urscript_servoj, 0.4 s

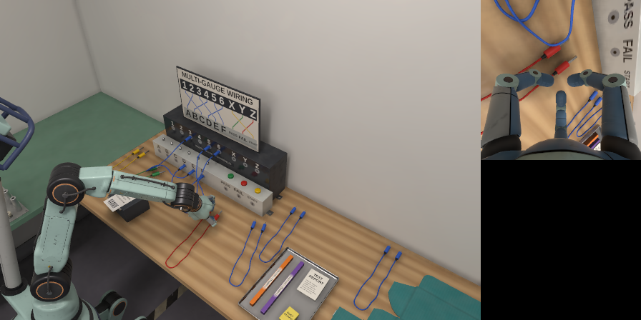R joints 36 6 101 41 46 -9, 515 -224 59, 50 8 -86, 57 -78 26, 24, tips 0 -20 132, 17 10 133, -17 10 133. Torso joints 19. Base. Camera -168 -976 1186, 58 50 -65, 64 -77 -3
servoj([0.6261, 0.1018, 1.7580, 0.7242, 0.7991, -0.1542])
rq_move(212)
set_thumb([0.000, -0.020, 0.132])
set_index([0.017, 0.010, 0.133])
set_middle([-0.017, 0.010, 0.133])
set_torso([0.019])
set_base([0.000, 0.000, 0.0000])

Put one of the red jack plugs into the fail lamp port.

servoj([0.6030, 0.2266, 1.6783, 0.7747, 0.8341, -0.3402])
rq_move(211)
set_thumb([0.000, -0.021, 0.133])
